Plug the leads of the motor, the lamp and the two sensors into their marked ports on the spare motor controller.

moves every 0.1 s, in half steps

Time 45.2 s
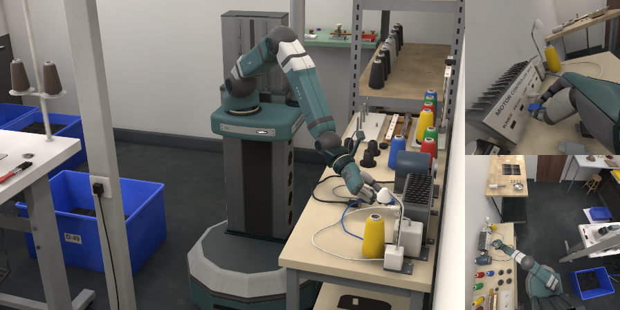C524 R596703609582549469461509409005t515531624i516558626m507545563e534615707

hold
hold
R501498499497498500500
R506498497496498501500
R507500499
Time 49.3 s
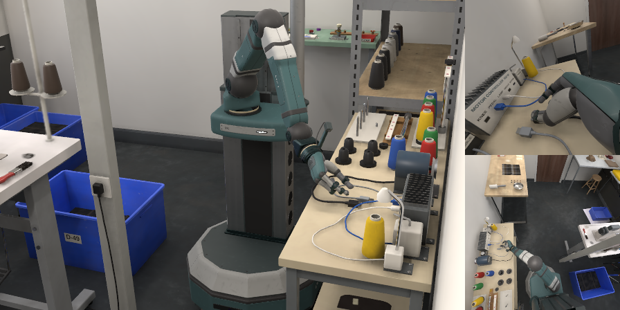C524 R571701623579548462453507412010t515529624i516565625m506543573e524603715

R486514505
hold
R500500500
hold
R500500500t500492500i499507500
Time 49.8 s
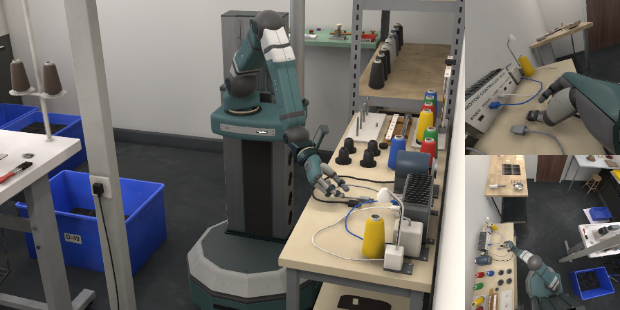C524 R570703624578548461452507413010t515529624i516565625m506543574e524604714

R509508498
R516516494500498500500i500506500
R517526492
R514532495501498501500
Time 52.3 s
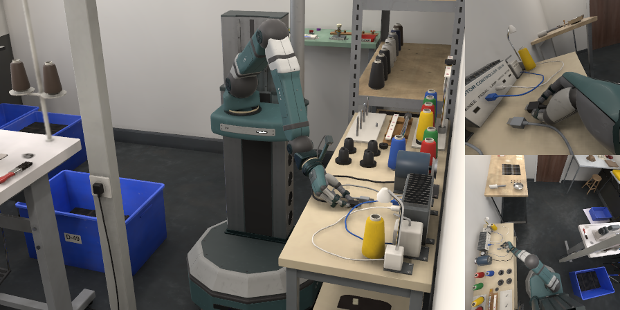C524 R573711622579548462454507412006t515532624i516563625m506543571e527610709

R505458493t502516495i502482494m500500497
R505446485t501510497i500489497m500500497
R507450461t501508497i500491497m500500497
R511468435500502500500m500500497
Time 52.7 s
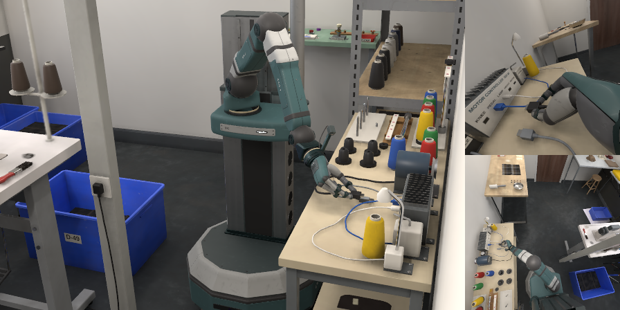C524 R574701618579549462453507412007t515531624i515563626m506544567e525605713

R511486414500504500500m500500497
R511492403500504500500t501511497i502490497
R511492400500504500500t501513497i502488497m500501498
R513494401t501515496i502486496
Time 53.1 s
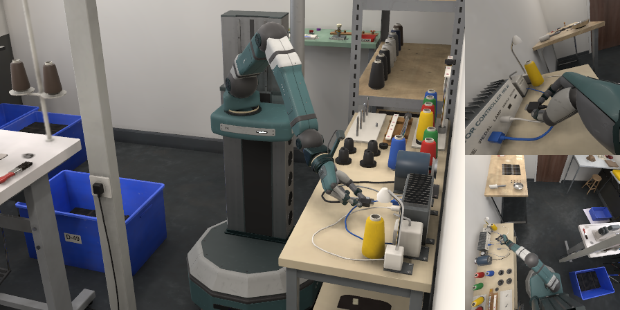C524 R577699599578549460451507413007t515531624i516563625m506544564e526613706

R514498411t501517495i502484495
R515506434t502518494i503482494m500501499
R519512458t502520493i504480493
R519516477
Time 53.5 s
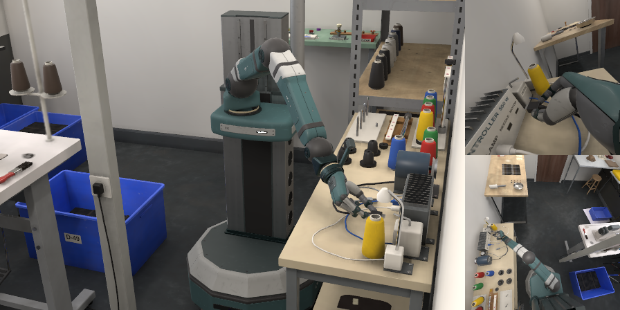C524 R581700585577549460451507413007t516532624i516563626m506545563e528624699

R520516487499498499500t501514496i502486496
R523514490t500509498i499491498
R520510492499498501500i499491497
R510506496
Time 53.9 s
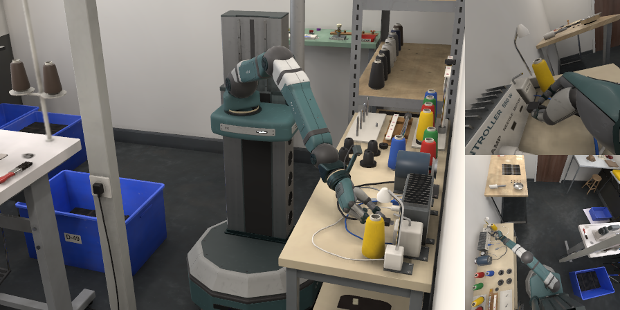C524 R586702583578549461452507413008t515531624i515564626m506545562e530629697

R503502500500500500500t501509497
hold
hold
hold
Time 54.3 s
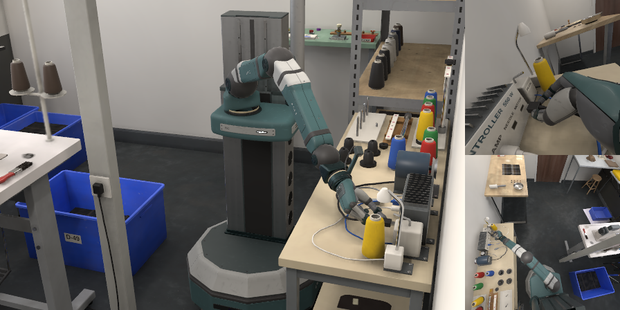C524 R586703582578549461452507412008t516531624i515563625m506545562e530629697

hold
hold
R503498500497498503500
R507496499495496507500
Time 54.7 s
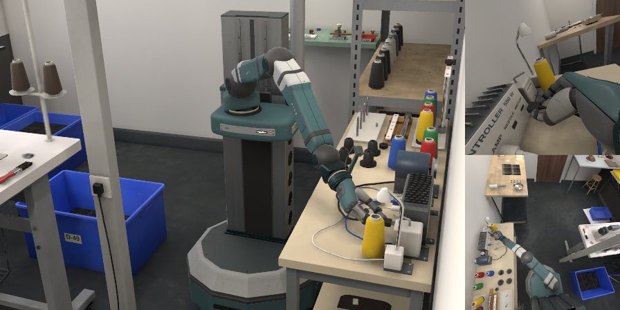C524 R587703582578549461453505412008t516531624i515563625m506545562e530629697

R510498499497496506500
R509498498
R507500499
R506500497
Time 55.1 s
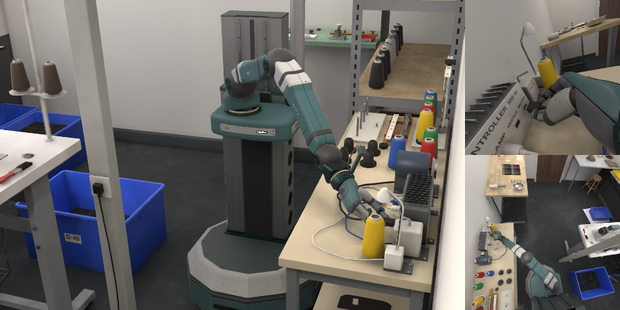C524 R588703582578550462454504411008t516531624i515563625m506545562e531630697

R506500497500498500500
R507498496
R506496497
R506496497t500511497i502490497
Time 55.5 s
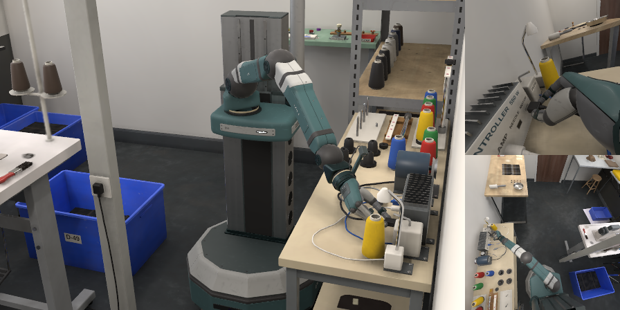C524 R589702582578550462455504411008t515531624i515563625m506545562e532631697

R506500500t500513497i502488497
R506504500t501515496i502486496
R504506499t502517495i503484495
Rt502518494i503481494
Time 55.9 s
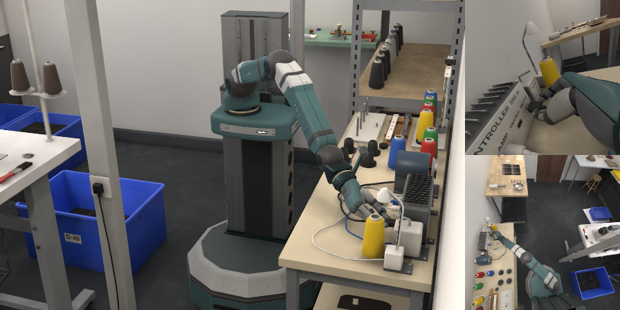C524 R590703582578550463455504411007t514532624i515564626m506545562e532631697

Rt503520493i504479492
hold
R504500499
R506496497
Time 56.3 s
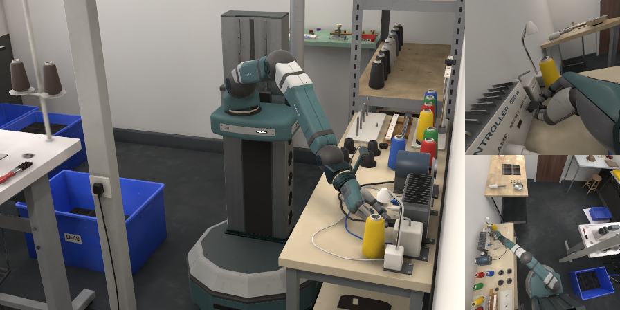C524 R590703581578550463455504411007t514532624i516563625m506545562e532631697

R509494498
R510498496
R513504496
R513502496
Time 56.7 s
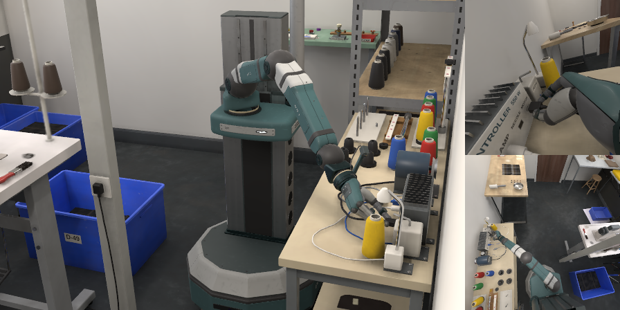C524 R590702581578550463455504411007t513533624i516563625m506545562e532631697

R513498496499498501500t505519493i502480493
R513500496
R513506496
R513506496
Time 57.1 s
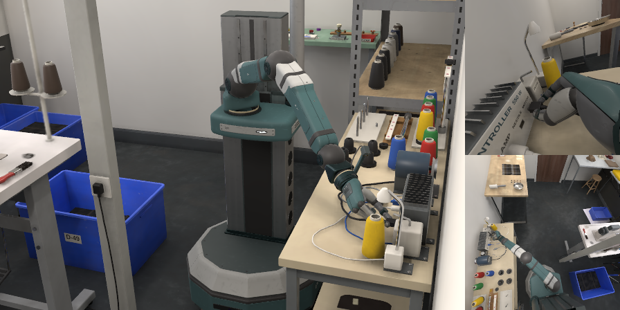C524 R591702581578551463455503411006t513533623i515564625m506545562e532632696

R513502496
hold
hold
R506500497
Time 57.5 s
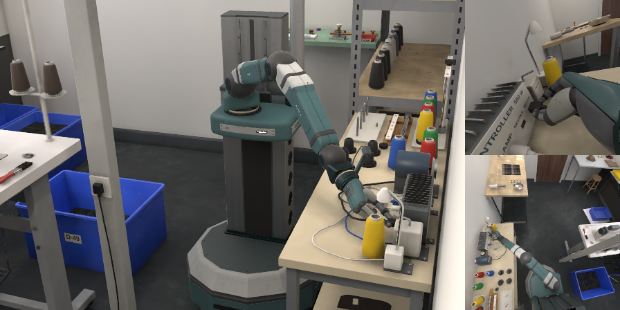C524 R591702581578551463456503410007t514533623i515564625m506545562e532632696

hold
Rt504514496i502484495
R506500500t502505499i501495499
R503500500t500499500i500501500
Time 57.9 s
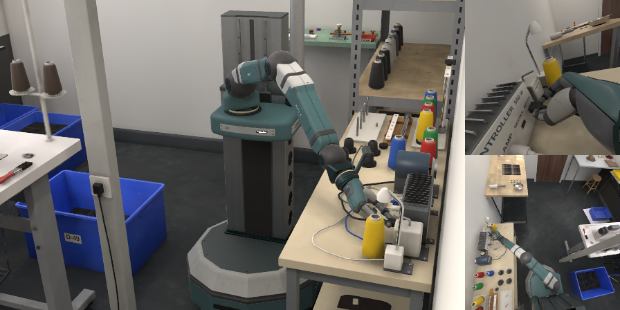C524 R591702581578551463456503410008t514532624i515565626m506545562e532632696

Rt500497500i500503500
R500498500t500495500i500504500
R493488504t501493500i500505499m500499505
R486474508500502500500t501494501i500504500m500499506
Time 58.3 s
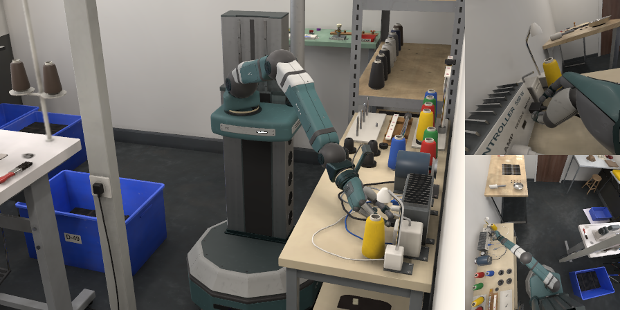C524 R591701581578551463456503410014t514528624i515568625m506545563e532631697

R479462519i500502500m500500506
R480458532m500500506
R489468556501500499500t501499500i500499500m500499505
R501484575501496499500
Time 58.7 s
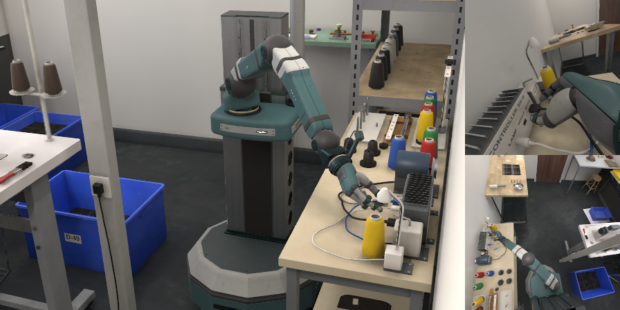C524 R588694588578550463455504411019t514524624i515571625m506544571e530620702

R509496590501494499500m500500502
R512500598501494499500m500500502
R514502601503492497500
R514500601503492497500
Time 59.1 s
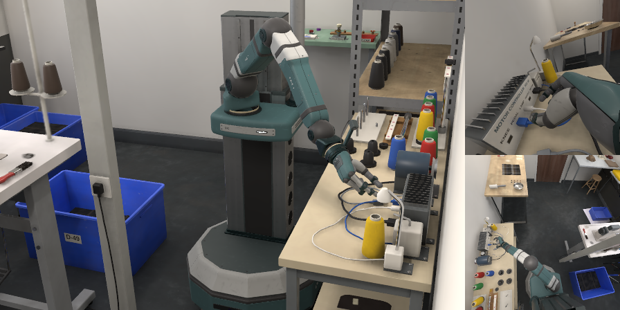C524 R589693610580549467459505409018t515523624i515570625m507543574e529609711

R517500601503492497500
R516502600501490499500
R515502595501490499500
R512502584501492499500
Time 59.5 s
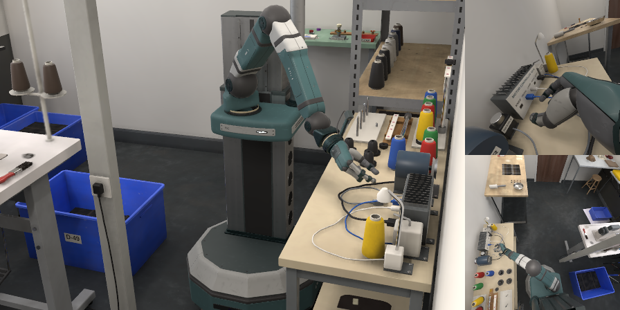C524 R591693630583549472465506407018t515523624i515570625m507543574e529601720

R512500563501494499500
R510500543500494500500
R508502523
hold
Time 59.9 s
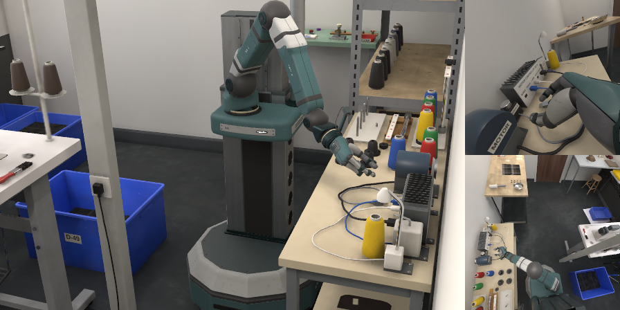C524 R593693637584549475468506406018t515523624i515570625m507543574e529598724

R501500501
hold
B501500500
B507500500
B520500500
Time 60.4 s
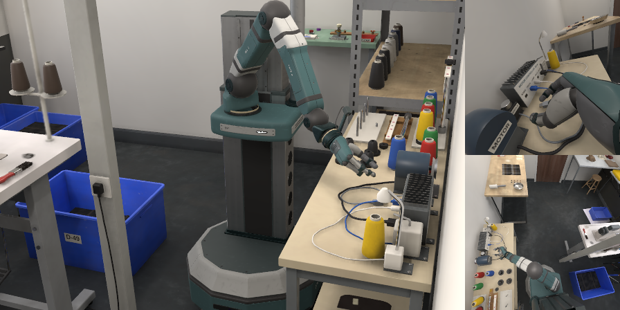C524 R593693637584549475468506406018t515523624i515570625m507543574e529598723

B534500500
B547500500
B556500500
B562500500
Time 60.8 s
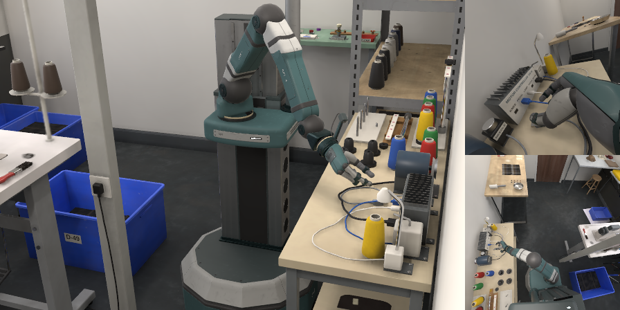C524 R586693620584549475468506406018t515523624i515570625m507543574e522598706

B564500500
B562500500
B557500500
B549500500
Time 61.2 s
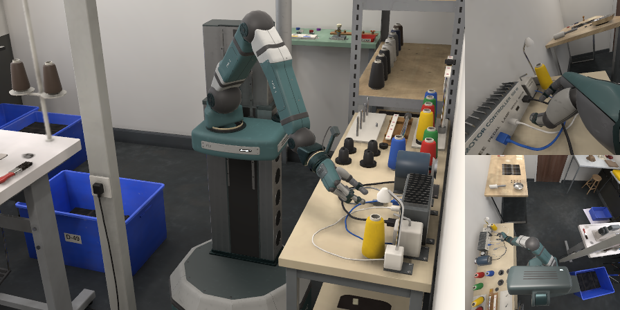C524 R578694599584549475468507406018t515523624i515570625m507543574e513598682

B537500500
B523500500
R500498503500500500500
hold
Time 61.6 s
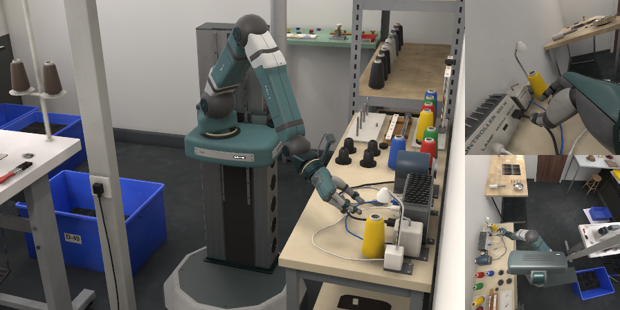C524 R573694586584549475468507406018t515523624i515570625m507543574e509598672

hold
hold
hold
hold
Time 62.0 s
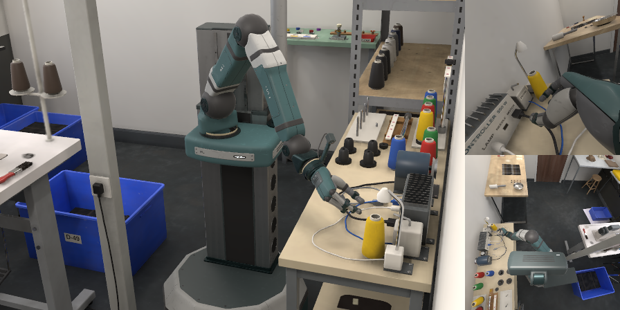C524 R573694586584549475468507406018t515523624i515570625m507543574e509598672

R500500503
R505504514500498500500
R510506529500496500500
R519512547500492500500
